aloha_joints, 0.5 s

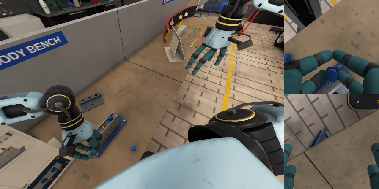R joints 34 121 -14 116 -57 98 105, 314 -420 328, 0 0 -100, 0 100 0, 112, tips 19 -66 131, 19 66 131, -19 66 131, -19 -66 131. L joints 115 38 -115 128 -52 81 157, 245 116 165, -46 8 -88, 17 99 0, 0, tips 19 8 128, 19 -6 127, -19 -14 131, -19 16 130. Torso joints 696. Base. Camera 119 -34 568, 55 -27 -79, -45 -90 0
[2.012, 0.661, -2.007, 2.227, -0.910, 1.410, 2.742, 0.00, 0.019, 0.008, 0.128, 0.019, -0.006, 0.127, -0.019, -0.014, 0.131, -0.019, 0.016, 0.130, 0.592, 2.110, -0.252, 2.021, -0.990, 1.712, 1.835, 1.00, 0.019, -0.066, 0.131, 0.019, 0.066, 0.131, -0.019, 0.066, 0.131, -0.019, -0.066, 0.131, 0.696, 0.000, 0.000, 0.000]

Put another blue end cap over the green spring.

[1.962, 0.648, -2.042, 2.022, -0.915, 1.409, 2.734, 0.00, 0.019, 0.007, 0.128, 0.019, -0.004, 0.127, -0.019, -0.003, 0.126, -0.019, 0.004, 0.126, 0.596, 2.112, -0.255, 2.023, -0.989, 1.712, 1.834, 1.00, 0.019, -0.066, 0.131, 0.019, 0.066, 0.131, -0.019, 0.066, 0.131, -0.019, -0.066, 0.131, 0.696, 0.000, 0.000, 0.000]
